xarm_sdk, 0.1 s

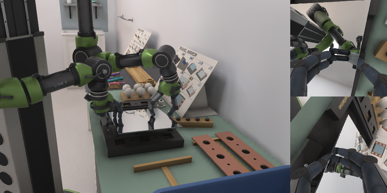R 254 94 75, 14 63 -77, 15 75 64, 11, tips 0 -20 144, 12 7 144, -12 10 145. L 404 186 77, -28 -20 -94, 78 52 -35, 50, tips 0 42 145, 12 -24 145, -12 -27 145. Base. Camera 615 -682 505, -28 89 -37, 95 31 3
right.set_servo_cartesian([253.9, 94.3, 74.9, 140.0, 0.8, 168.4])
right.set_gripper_position(76)
right.move_thumb(0.0, -19.8, 144.1)
right.move_index(11.5, 7.0, 144.4)
right.move_middle(-11.5, 10.2, 144.7)
left.set_servo_cartesian([404.5, 185.6, 76.5, -159.6, 0.7, 123.7])
left.set_gripper_position(340)
left.move_thumb(0.0, 41.9, 145.2)
left.move_index(11.5, -24.4, 145.2)
left.move_middle(-11.5, -26.6, 144.9)
base.move(0.0, 0.0, 0.0)

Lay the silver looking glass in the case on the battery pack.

right.set_servo_cartesian([223.4, 137.4, 74.1, 140.5, 0.2, 168.4])
right.set_gripper_position(0)
right.move_thumb(0.0, -9.3, 140.6)
right.move_index(11.5, 6.4, 144.0)
right.move_middle(-11.5, 3.6, 142.7)
left.set_servo_cartesian([370.9, 225.3, 73.4, -160.0, 0.3, 123.5])
left.set_gripper_position(236)
left.move_thumb(0.0, 29.7, 143.4)
left.move_index(11.5, -23.9, 144.6)
left.move_middle(-11.5, -23.7, 144.9)
base.move(-0.2, 0.0, 0.0)
